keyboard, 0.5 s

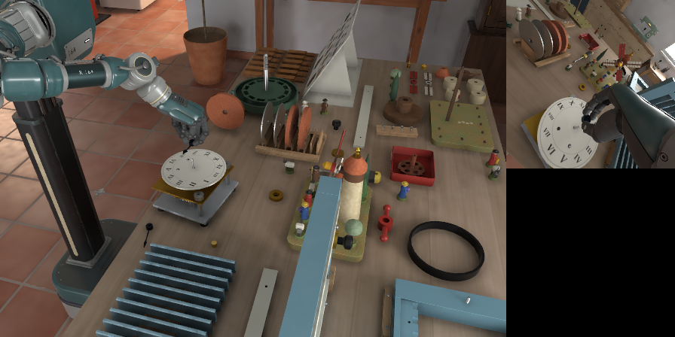R -167 627 919, 0 100 0, 100 0 -1, 8, tips 15 34 124, 24 58 125, 6 57 125, -10 43 56, -22 42 51. Base. Camera 1622, -1 62 79, 100 2 0

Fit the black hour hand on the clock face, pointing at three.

> a2 f30 s5 e3 x8
